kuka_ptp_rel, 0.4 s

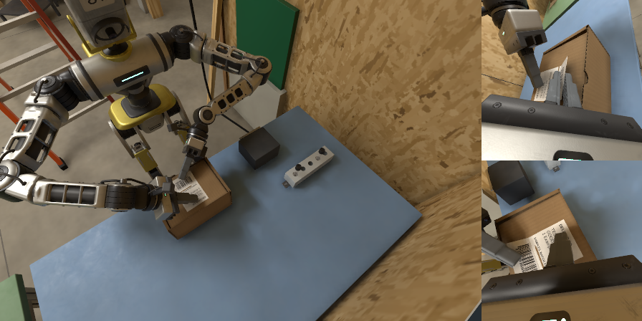R joints 89 39 -88 89 -68 50 -33, 534 -46 986, 20 69 -70, 96 -27 1, 0. L joints 73 42 -86 123 -151 33 -11, 448 -35 987, 52 -77 -37, -57 0 -82, 7. Torso joints 379. Base. Camera 829 -76 1656, -41 29 -86, 59 81 -1

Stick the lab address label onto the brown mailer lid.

R: GRIP(0.3)
L: PTP_REL {A1 1.55, A2 3.03, A3 1.76, A4 6.50, A5 1.97, A6 3.81, A7 0.97}
L: GRIP(26.7)
